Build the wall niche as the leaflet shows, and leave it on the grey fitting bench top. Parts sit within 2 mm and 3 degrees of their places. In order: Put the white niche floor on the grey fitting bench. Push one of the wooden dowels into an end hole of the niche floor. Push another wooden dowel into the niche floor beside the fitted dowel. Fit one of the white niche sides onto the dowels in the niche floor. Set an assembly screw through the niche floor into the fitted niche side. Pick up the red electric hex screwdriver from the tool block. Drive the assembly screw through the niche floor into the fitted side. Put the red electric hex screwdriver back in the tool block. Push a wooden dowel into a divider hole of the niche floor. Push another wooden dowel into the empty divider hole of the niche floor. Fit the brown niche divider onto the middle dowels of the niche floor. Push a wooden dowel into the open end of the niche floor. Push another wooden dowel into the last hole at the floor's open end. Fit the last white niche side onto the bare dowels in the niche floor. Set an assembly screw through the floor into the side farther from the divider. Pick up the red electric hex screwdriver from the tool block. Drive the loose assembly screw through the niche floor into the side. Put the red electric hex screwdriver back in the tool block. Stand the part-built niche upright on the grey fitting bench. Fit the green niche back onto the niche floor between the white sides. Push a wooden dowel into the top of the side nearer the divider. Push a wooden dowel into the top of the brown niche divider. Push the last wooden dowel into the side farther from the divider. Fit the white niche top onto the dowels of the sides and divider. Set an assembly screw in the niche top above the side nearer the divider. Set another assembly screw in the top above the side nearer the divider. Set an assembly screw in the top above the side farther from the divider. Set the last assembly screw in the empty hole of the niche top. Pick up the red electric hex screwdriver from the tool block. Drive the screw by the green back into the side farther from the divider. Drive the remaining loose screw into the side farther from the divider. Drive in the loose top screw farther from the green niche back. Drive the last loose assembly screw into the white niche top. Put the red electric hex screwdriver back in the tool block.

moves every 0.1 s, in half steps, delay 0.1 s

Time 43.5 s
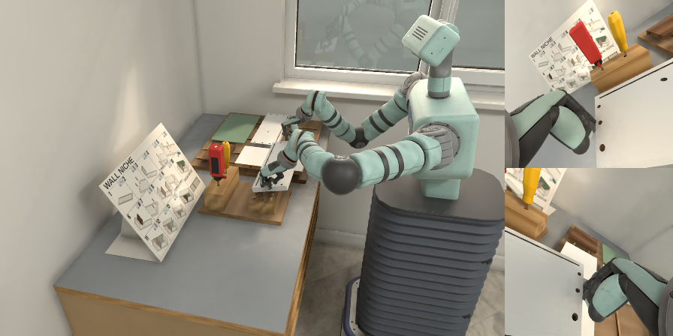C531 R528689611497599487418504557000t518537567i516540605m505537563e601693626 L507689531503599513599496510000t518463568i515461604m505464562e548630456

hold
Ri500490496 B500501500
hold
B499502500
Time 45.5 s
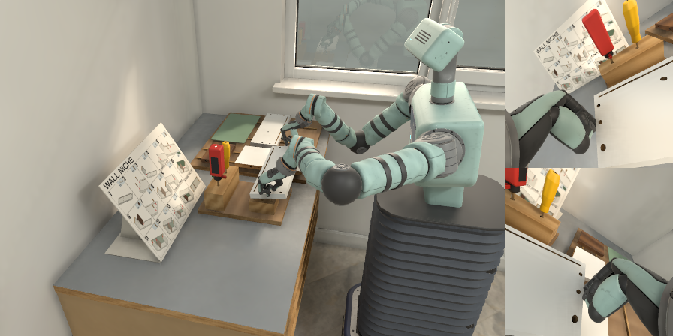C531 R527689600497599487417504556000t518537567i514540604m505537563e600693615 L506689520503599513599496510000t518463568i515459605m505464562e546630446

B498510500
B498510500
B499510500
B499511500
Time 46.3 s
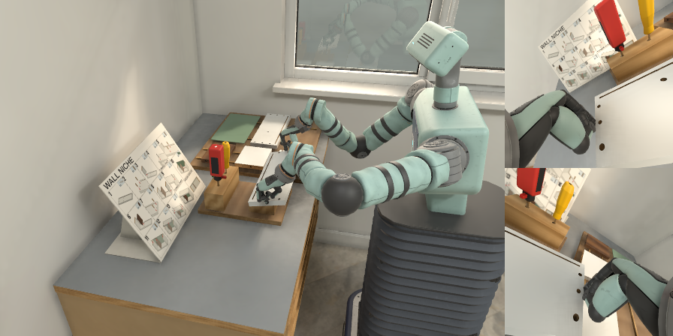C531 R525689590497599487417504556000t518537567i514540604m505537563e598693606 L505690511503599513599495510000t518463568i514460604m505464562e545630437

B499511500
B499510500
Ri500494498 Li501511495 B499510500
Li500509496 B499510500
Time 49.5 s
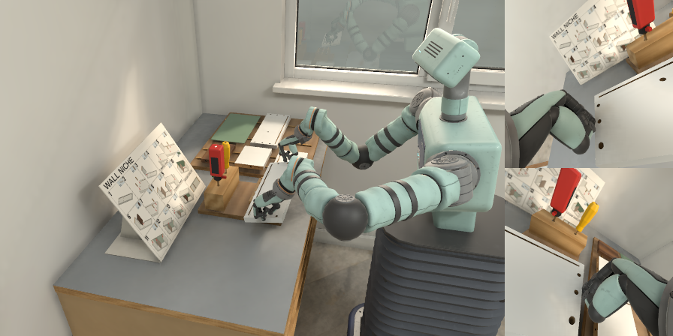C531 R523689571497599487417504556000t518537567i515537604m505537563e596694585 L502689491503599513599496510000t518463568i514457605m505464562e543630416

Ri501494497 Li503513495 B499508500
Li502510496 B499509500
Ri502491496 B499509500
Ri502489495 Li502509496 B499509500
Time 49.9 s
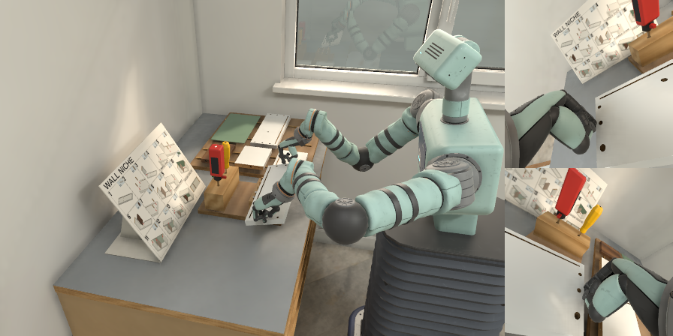C531 R523689567497599487417504556000t518537567i514542605m505537563e596693582 L502689487503599513599496510000t518463568i515461604m505464562e542630413

B499509500
Ri502488495 B499510500
Li501509496 B498510500
B498510500
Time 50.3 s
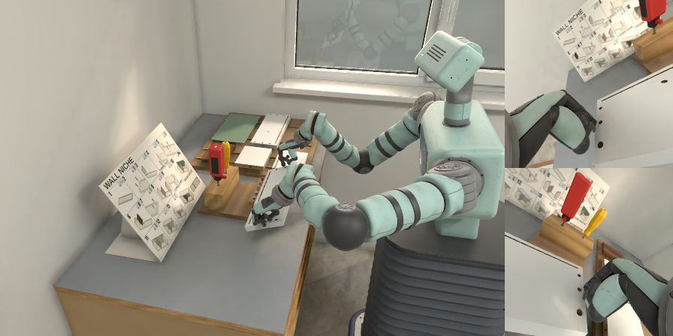C531 R522689563497599487418504556000t518537567i514541605m505537563e595693578 L501689483503599513599496510000t518463568i515461604m505464562e541630409

Ri503488495 B499511500
Ri502489495 Li501508496 B499511500
B499510500
Ri502489495 B499510500
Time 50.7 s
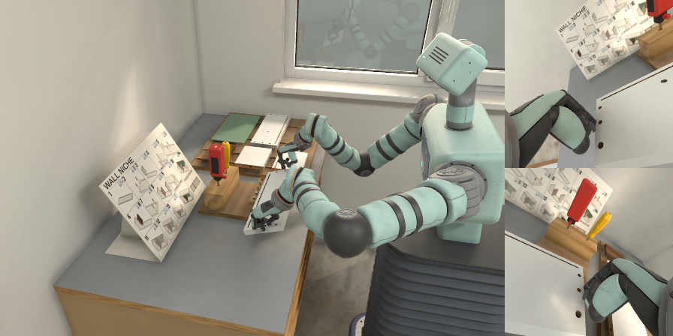C531 R521689558497599487417504556000t518537567i514540604m505537563e594693573 L501690478503599513599496510000t518463568i514460605m505464562e541630404

Li501508497 B499511500
Li500508497 B498510500
Ri500491496 B498510500
Ri501490496 Li501512496 B499510500
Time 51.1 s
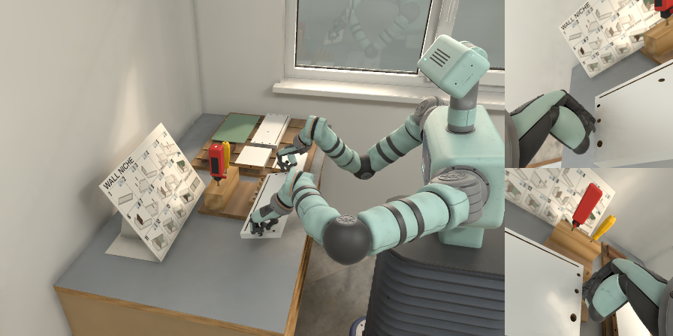C531 R521689553497599487418504556000t518537567i517538604m505537563e594693568 L500690474503599513599495510000t518463568i513455606m505464562e540630399

Ri500493497 Li502513495 B499510500
Ri501493497 Li503514495 B499509500
Li503515494 B499508500
Ri501492497 B499508500
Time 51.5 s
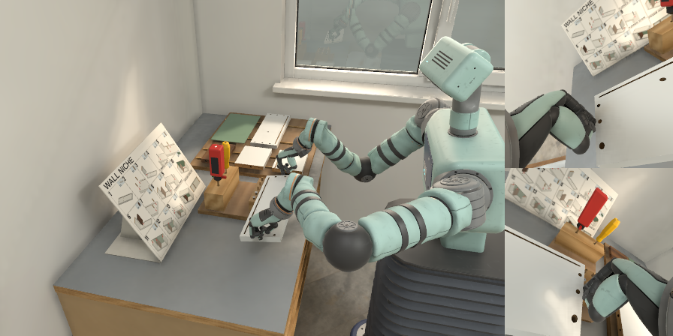C531 R520689549497599487418504556000t518537567i514540605m505537563e593693564 L500690469503599513599496510000t518463568i516458605m505464562e540630395

Li501512495 B499508500
Li503511495 B499508500
Ri501491496 Li503510495 B499507500
B499506500
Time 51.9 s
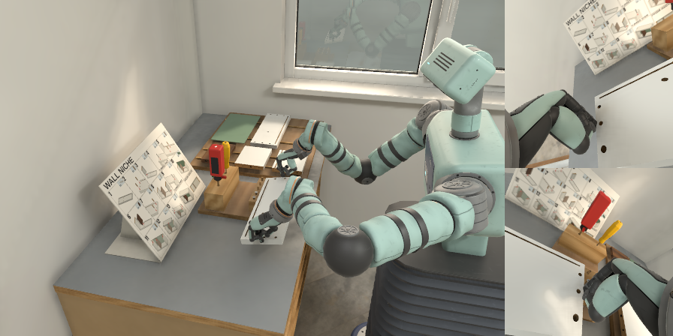C531 R520689546497599487418504556000t518537567i514540605m505537563e593693561 L499689466503599513599496510000t518463568i515462604m505464562e539630391

Ri501491496 Li503509496 B499505500
B499505500
Ri501490496 B500504500
Li502509496 B500503500
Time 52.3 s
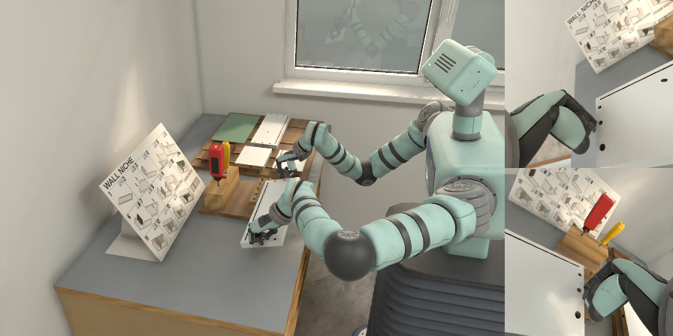C531 R520689543497599487418504556000t518537567i514542605m505537563e593693558 L499689464503599513599496510000t518463568i515461604m505464562e539630389

Li502509496 B500503500
Li501508496
Ri502489496 B500501500
Ri502488496
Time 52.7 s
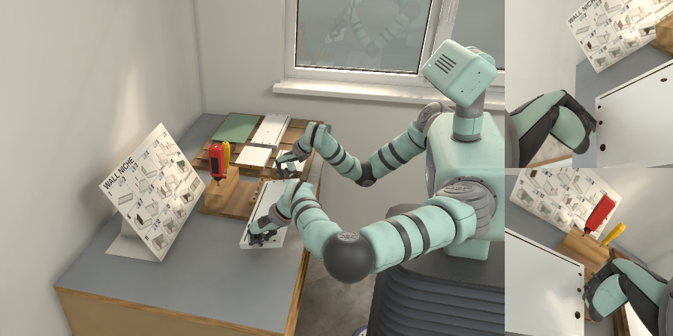C531 R519689542497599487418504556000t518537567i514543605m505537563e592693557 L499690463503599513599495510000t518463568i514461604m505464562e539630388

Ri502488495 Li501508497 B499501500
Ri502488495 Li501508497 B499502500
B500502500
Li502511495 B500503500
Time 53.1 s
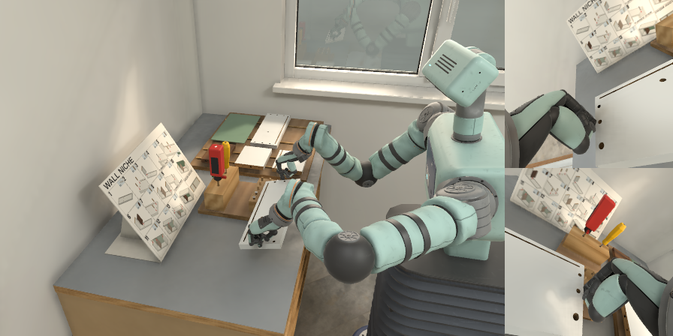C531 R520689542497599487418504556000t518537567i515540605m505537563e592694556 L499689462503599513599496510000t518463568i514458605m505464562e539630387

B499505500
B499506500
Li502510496 B500506500
Li502510496 B499507500
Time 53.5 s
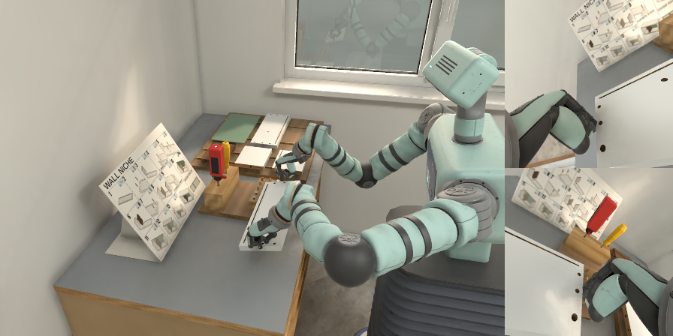C531 R519689540497599487418504556000t518537567i516540605m505537563e592694554 L499689460503599513599496510000t518463568i515461604m505464562e539630385

B499507500
Li501508496 B499508500
Li501508497 B499509500
Ri500490496 B499509500
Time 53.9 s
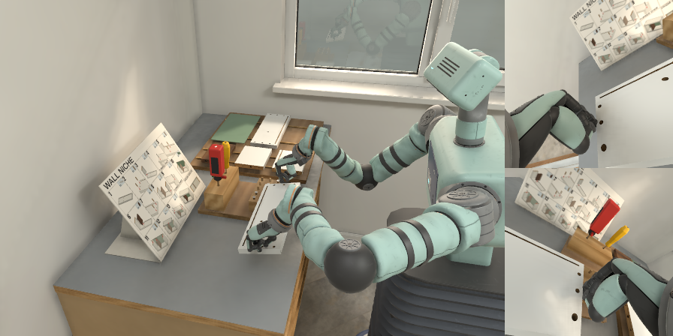C531 R519689537497599488418504557000t518537567i516541605m505537563e592693551 L498689456503599512599496510000t518463568i518462604m505464562e538630382

Li499507497 B499510500
Li501507497 B498510500
Li501507497 B498510500
Li500507497 B499510500
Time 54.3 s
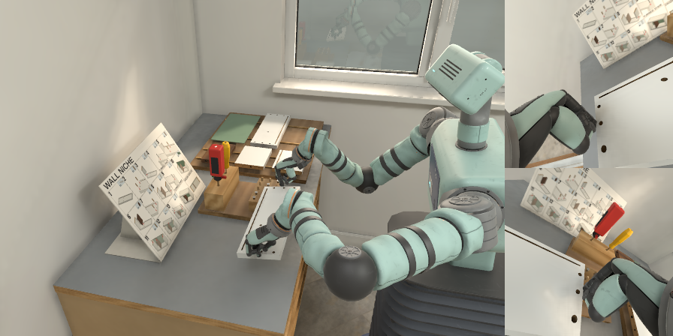C531 R518689532497599487418504556000t518537567i515540604m505537563e591693547 L498690452503599513599495510000t518463568i514460604m505464562e538630378

Ri501491496 B499511500
Li501508497 B499511500
B499510500
B499509500
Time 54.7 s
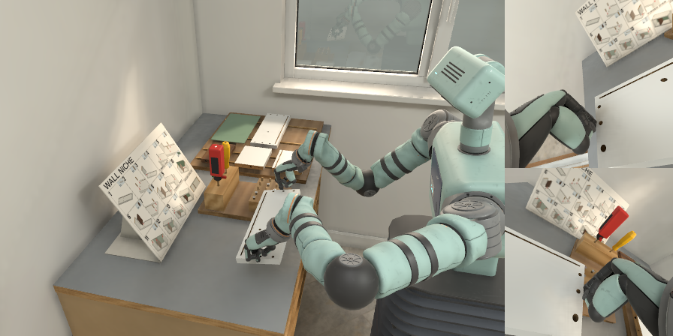C531 R517689527497599487417504556000t518537567i514540605m505537563e591693542 L497690447503599513599496510000t518463568i514460604m505464562e537630373

Li500507497 B499509500
Li500507497 B499509500
Li500507497 B498509500
Li499506498 B499508500
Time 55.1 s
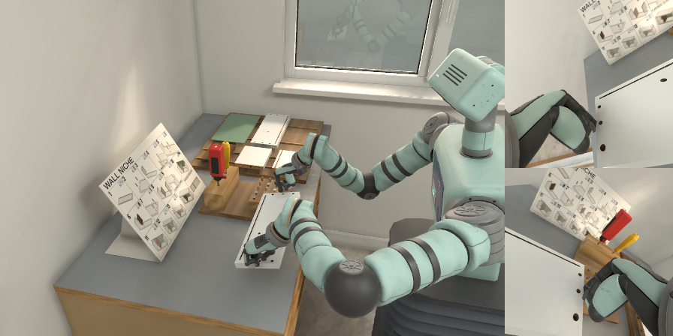C531 R517689523497599487417504556000t518537567i514540605m505537563e590693538 L496690444503599513599496510000t518463568i514460604m505464562e536630369

B499507500
B499506500
Li500508497 B499505500
Li501510496 B500504500
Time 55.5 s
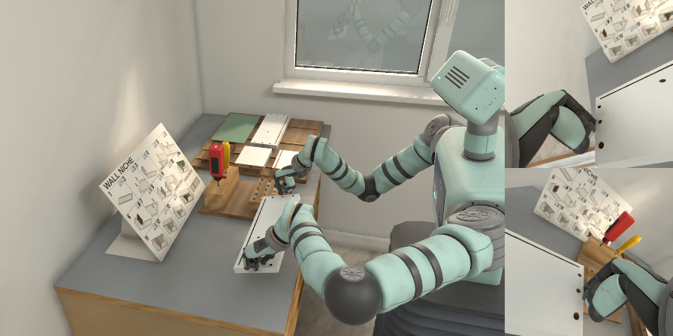C531 R517689520497599487417504556000t518537567i514540605m505537563e590693535 L496690440503599513599495510000t518463568i514457605m505464562e536630366

B500504500
hold
Li501510496 B500502500
hold
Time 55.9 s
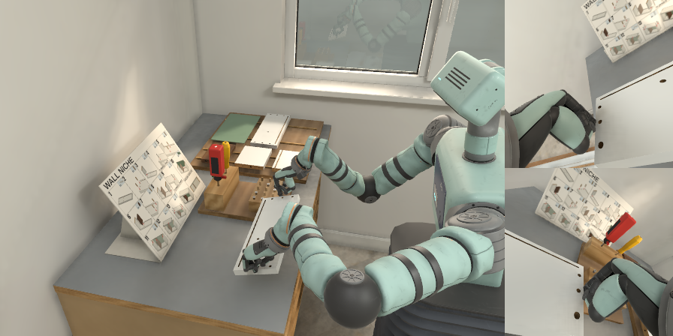C531 R516689518497599487417504556000t518537567i514540605m505537563e589693533 L496690439503599513599495510000t518463568i514458605m505464562e536630364

Li501510496
Li502511496
hold
Li502512495
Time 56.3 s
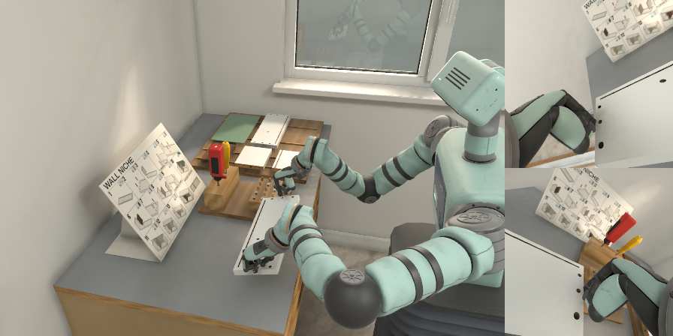C531 R516689518497599487417504556000t518537567i514540605m505537563e589693533 L496690439503599513599496510000t518463568i514458605m505464562e536630364

hold
hold
R502516492 L506514508
R502538492 L506536508
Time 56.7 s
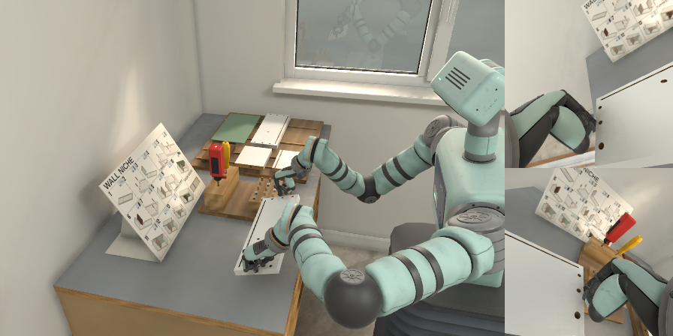C531 R516690518496599487417504556000t518537567i514540605m505537563e589693533 L496690439503599513599496510000t518463568i514460605m505464562e536630364

R500554494 L504552509i502511496
R500564494 L506564510
R502566494 L506566508
R502562494 L506560510
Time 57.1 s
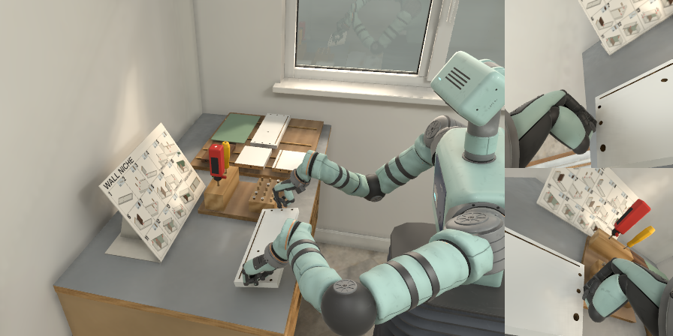C531 R516703518497599487418505556000t518537567i514541605m505537563e595696538 L496704439503599513599495510000t518463568i515461604m505464562e535637365

R502548492e514502516 L506546508i502510496
R502530492i502489495 L506532508
R500514492 L506514510i502509496
hold
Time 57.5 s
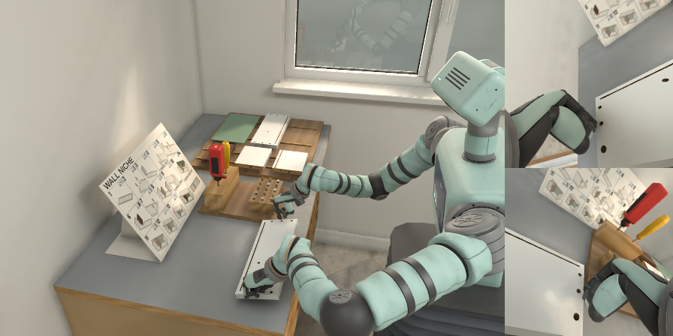C531 R516713519497599487418505556000t518537567i515541605m505537563e600697542 L496714439503599513599495510000t518463568i515462604m505464562e535644366

Ri502488495 Li501508496
Ri501490495 Li501509496
hold
Li502510496
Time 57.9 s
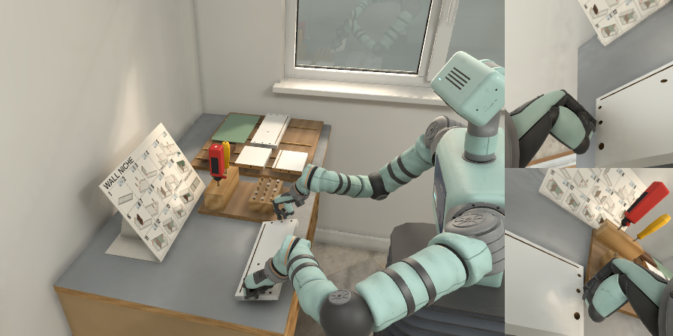C531 R516714518497599487418505556000t518537567i515539604m505537563e600697542 L496714439503599513599496510000t518463568i514459605m505464562e535645367

hold
Ri501492496
hold
hold
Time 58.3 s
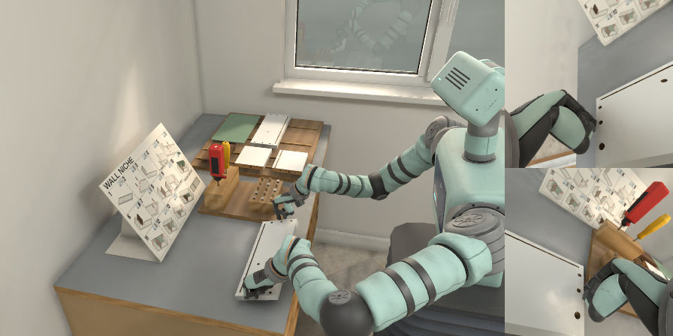C531 R516714518497599487417505556000t518537567i514541604m505537563e600697542 L496714439503599513599496510000t518463568i515460604m505464562e535645367

R501504490i504486494 L505502505
R499512487i502489495 L505510503
R497514487i504486493 L503512503
R497514487i503488495 L503512503i501508496
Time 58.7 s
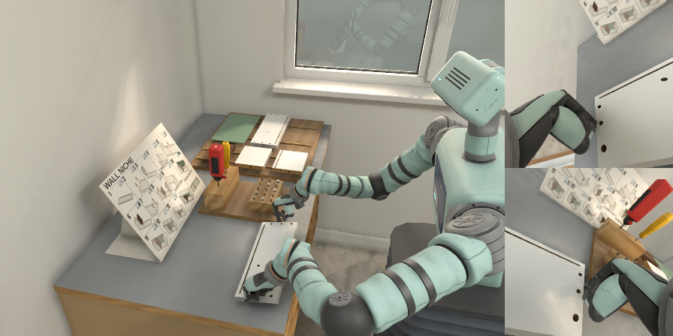C531 R516716518497599487418505556000t518537567i514540604m505537563e600697542 L496716438503599513599495510000t518463568i515461604m505464562e536646366

R499512487i502489495 L505512503
R499510489i503489495 L505508503
R499504496i504487494 L502502501
R501498502 L499500496i500507497
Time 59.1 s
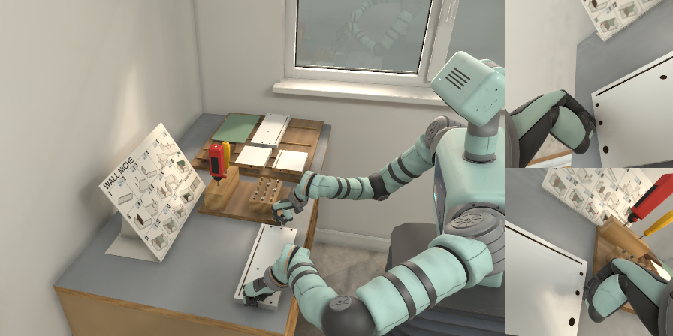C531 R515719517497599487417505556000t518537567i515539604m505537563e601697542 L495719437503599513599496510000t518463568i515461604m505464562e536648366

R502498507 L498498493
R502498509500498500500 L498498493i500505498
R500500506i503494496 L500502494500498500500
R501504502i500499500 L501504496i499500500
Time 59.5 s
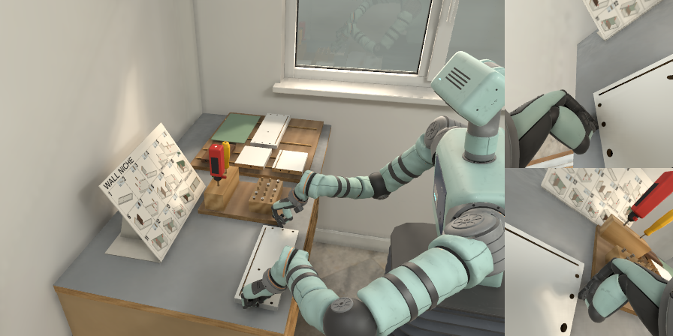C531 R515720519497599487417505555000t518537568i516530600m505537563e601697543 L494720436503599514599495510000t518463568i516466602m505464562e537648365

R502504501i499506503 L500504500i499495502
R502504501i498507504 L502502501i499494502
R502504501i499503501 L502502501i499495502
R502504501 L502504501i500498501e497498505
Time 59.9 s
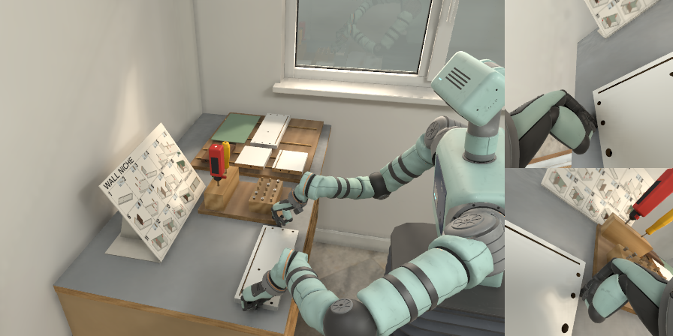C531 R515721519497599487417505555000t518536568i515536603m505537563e601697543 L494721435503599513599495510000t518463568i515462603m505464562e537649365

Ri500501501
Ri500502501 Li500499500
Ri500502501 Li499498501
Ri499505502 Li499497501
R502498501 L502500501
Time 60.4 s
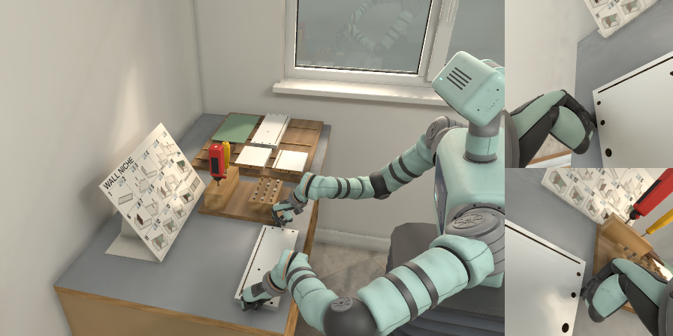C531 R515722519497599487417505555000t518537567i515536603m505537563e602697543 L494722435503599514599496510000t518463568i515462604m505464562e536648366

R502488501 L502488501i499496501
R501476502i499506502 L502476501
R502466501i499502501 L502466501i500499501
R502460501i500499500e487490501 L502458499
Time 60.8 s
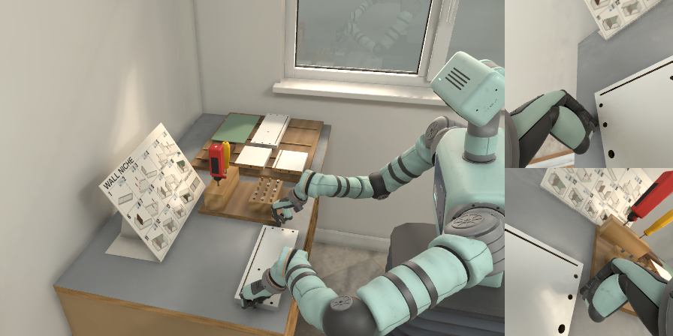C531 R515719519497599487417505555000t518537567i514542605m505537563e601697543 L494719436503599514599495510000t518463568i514459605m505464562e536647365

R503448503e483488502 L503448497i500501500
R505438505 L502438494
R503434505 L500434494
R503436505 L499436496
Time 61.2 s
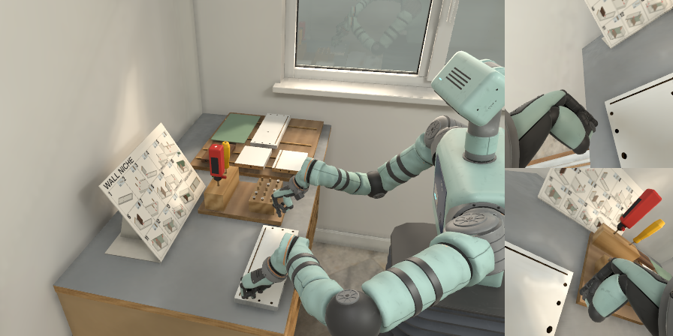C531 R515707520497599487417505555000t518537567i515540604m505537563e598695542 L494707435503599514599496510000t518463568i514459605m505464562e537641363

R503450505 L501450496
R503466503 L502466499
R503482503 L502480499
R502492501
